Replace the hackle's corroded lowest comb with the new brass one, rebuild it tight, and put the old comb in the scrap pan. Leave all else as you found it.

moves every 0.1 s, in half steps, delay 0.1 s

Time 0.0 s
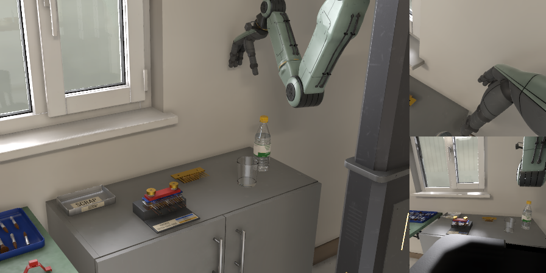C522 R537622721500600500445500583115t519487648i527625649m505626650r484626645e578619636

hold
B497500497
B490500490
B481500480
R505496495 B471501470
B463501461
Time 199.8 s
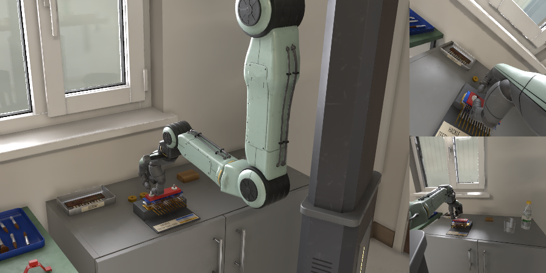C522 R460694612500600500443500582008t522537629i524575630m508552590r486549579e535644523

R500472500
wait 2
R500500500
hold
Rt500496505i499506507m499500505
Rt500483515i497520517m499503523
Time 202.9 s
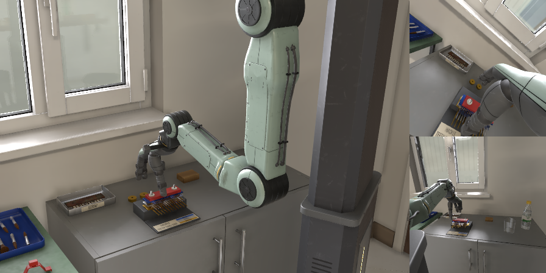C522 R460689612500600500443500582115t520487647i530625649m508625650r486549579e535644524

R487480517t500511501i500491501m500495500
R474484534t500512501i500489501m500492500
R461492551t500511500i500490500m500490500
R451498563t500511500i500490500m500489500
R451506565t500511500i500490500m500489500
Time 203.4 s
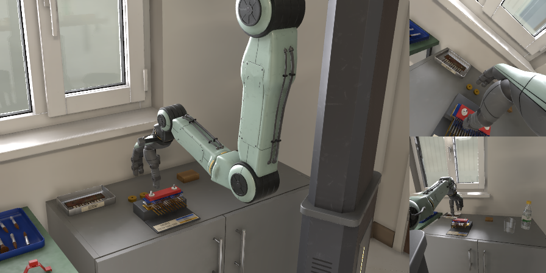C522 R455686619500600500443500582095t520501649i530613650m508617650r486549579e529644531

R460514553t500511500i500490500m500489500
R470524540t500511500i500490500m500489500
R474548534t500511500i500489500m500489500
R474568532t500510500i501489500m501489500
R480576526t500509500i500489500m501489500
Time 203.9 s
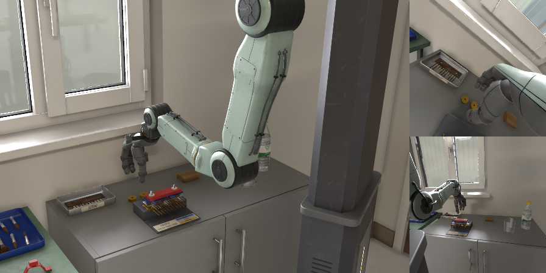C522 R443695634501600499443501582057t520520649i530594650m508597650r486549579e517641546

R487574517t500501500i500495500m500494500
R494558507t500501500i500497500m500495500
R498538499t500499500i500498500m500499500
R501520496t500504499i500496499m500498499r500500499
Rt500501500i500499500m500498500r500500501
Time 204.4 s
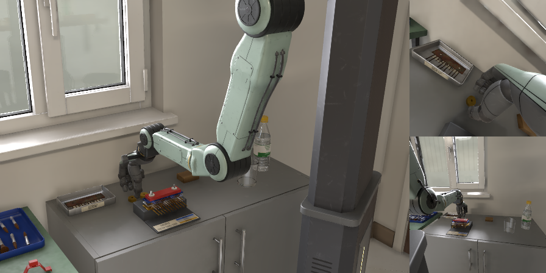C522 R441710637500600499443501582043t520524649i531586650m508588650r486549579e515640549

Rt500501500m500499500r500500501
Rt500504500i500499500m500497500r500500498
R500502500t499500500i500501500m500499500r500499500
R500506500t499500500r500500501
R499510502t500499500r500500501
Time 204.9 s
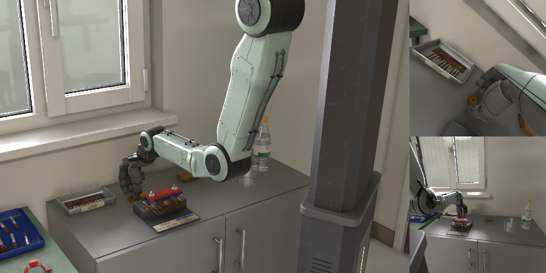C522 R441711637500600500443500582039t520527648i531585650m508585650r486548579e515640549

R499516502
R500518500
R500516500
R498510499
R500506500
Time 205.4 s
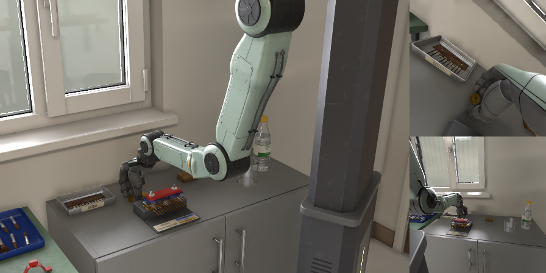C522 R441715638500600500443500582040t520527648i531586650m508585650r486548580e514640550

R500502500
hold
Rt500501500i500498500m500499500
Rt500504500i500495500m500495500
Rt500508500i500491500m500492500
Rt500510500i500489500m500490500
Rt500509500i500494500m500495500
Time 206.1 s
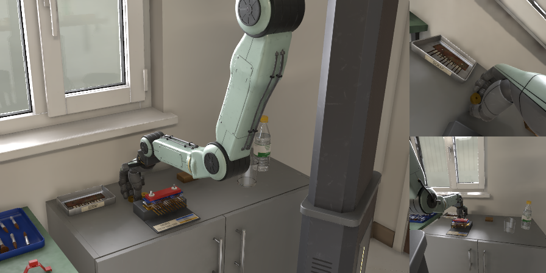C522 R440715638500600500443500582031t520531648i531581650m508581650r486548580e514640550

Rt500499500m500495500
Rt500502499i499497499m500499499
Rt501507498i499494498m500497498r500500497
Rt501513497i499493498m500496498r500500496
Rt501512497
Rt501512497i499493498m499495499r500500497
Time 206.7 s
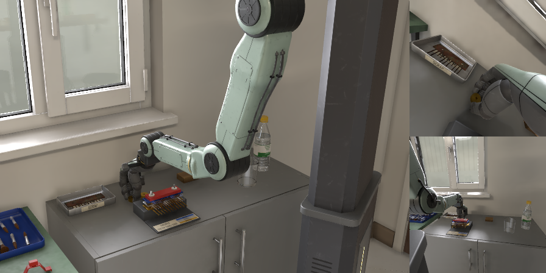C522 R441715637500600500443500582021t520535648i531576650m508575649r486549577e514640550

Rr500500497
Rr500500497
Rm500495498r500501497
R500496500r500501497
R500490500
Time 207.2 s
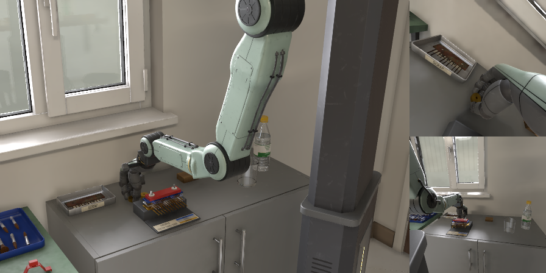C522 R441715637500600500443500582020t520536648i531575650m507575650r486549572e514640550

R500484500r500501497
R500480500
R501472498
R504466495i499493498r500502499
R507456489
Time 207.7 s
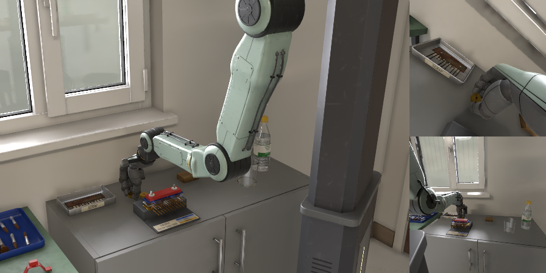C522 R441710637500600500443500582020t520536648i531575650m508575650r486550568e515640549

R513446483
R523436471
R530430459
R533432457
R532444459
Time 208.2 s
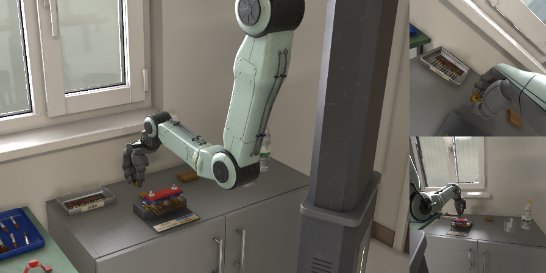C522 R446692629500600500443499582020t520536648i531575650m508575650r486552568e522643539

R534464453
R537484448
R542496445
R540502447
R529512462
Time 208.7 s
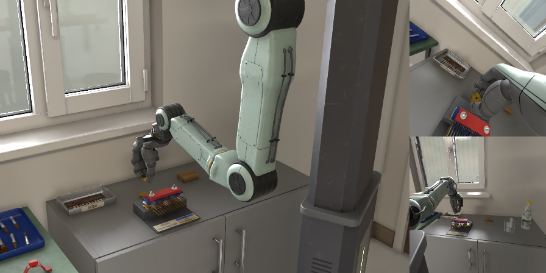C522 R457686615500600500443500582020t520536648i531575650m508575650r486552568e533644526

R516520480
R506518493
R500512500
R500506500
R501502498
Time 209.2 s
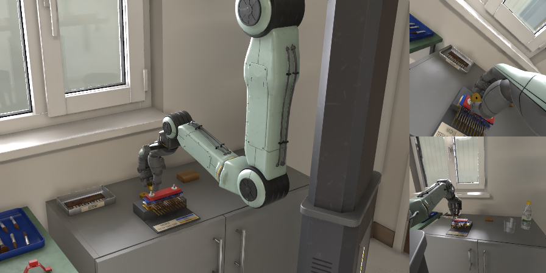C522 R460690611500600500443500582020t520536648i531575650m508575650r486552568e535644523

hold
hold
R498502501
R498504501
R499506502
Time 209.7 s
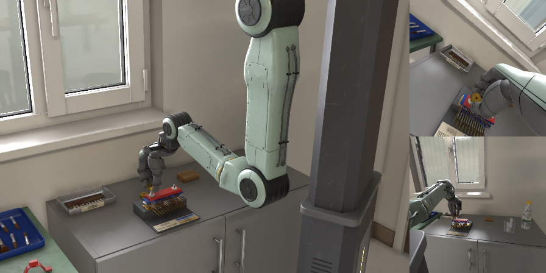C522 R460690611500600500443500582020t520536648i531575650m508575650r486552568e535644524

R500508500
R500508500
R500508500
hold
hold
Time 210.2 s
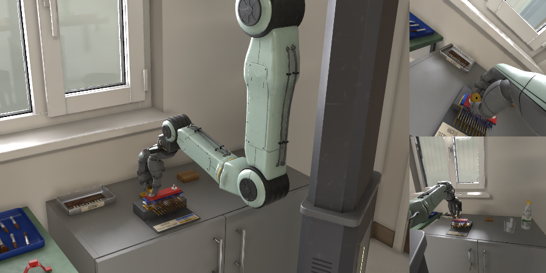C522 R460692611500600500443500582020t520536648i531575650m508575650r486552568e535644524

hold
R500504500
R500508500t500509498i499495499m500497499
R500506500t500503500i500498500m500499500
Rt500499500i500501500m500501500
hold
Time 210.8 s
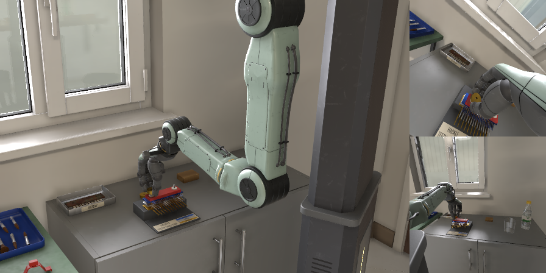C522 R460693611500600500443500582023t519534649i531576650m508576650r486552568e535644523

Rt500499500i500501500m500501500
Rt500499500i500501500m500501500
Rt500497500i500503500m500503500
Rt500493500i500508500m500509500r500498503
Ri500508500m500509500r500497507
Rr500497508
Ri499502500r500499507
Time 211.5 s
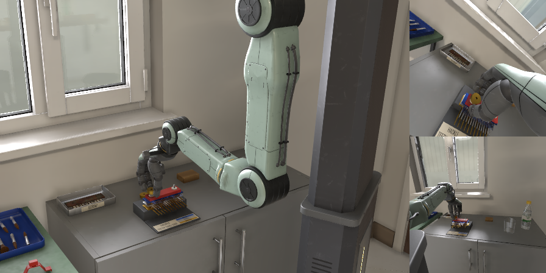C522 R460693611500600500443500582039t519527649i531585650m508585650r486549574e535644523

Rr500499505
Rr500500503
hold
Rr500500501
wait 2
R493500509
